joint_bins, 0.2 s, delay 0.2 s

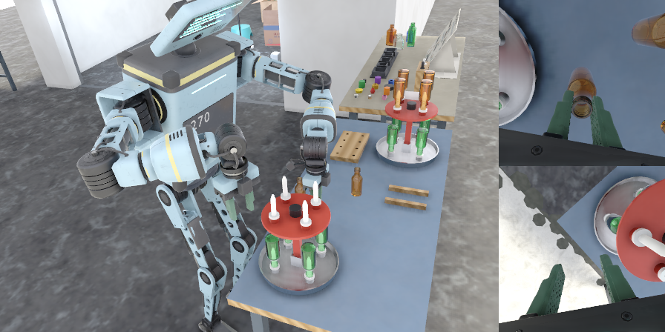R joints 105 56 -87 104 93 -95 64, 454 -301 305, 1 0 -100, 26 97 0, 46. L joints 87 16 -97 82 -102 77 -107, 476 50 106, 0 -1 -100, -10 99 -1, 22. Torso joints 504. Base. Camera 1043 -931 995, -55 64 -54, 80 59 -11

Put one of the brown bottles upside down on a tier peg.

128 128 129 127 130 128 127 152 129 128 128 129 128 129 128 0 128 128 128 128
